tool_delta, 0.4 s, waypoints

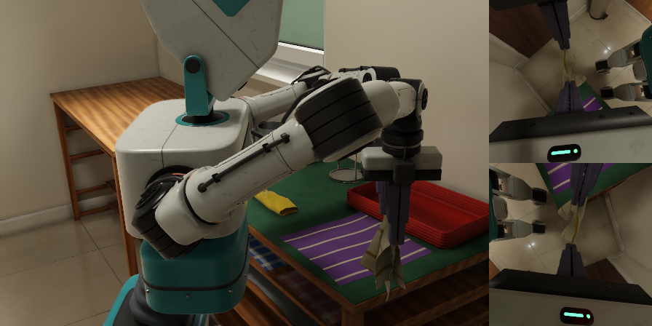R 250 497 900, -1 100 0, 100 1 -8, 2. L 259 496 1013, -3 90 -43, -100 1 9, 2. Base. Camera 702, -2 35 94, 100 5 0

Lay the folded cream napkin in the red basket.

R500500500500500500498 L500500500500499500498 B505500524
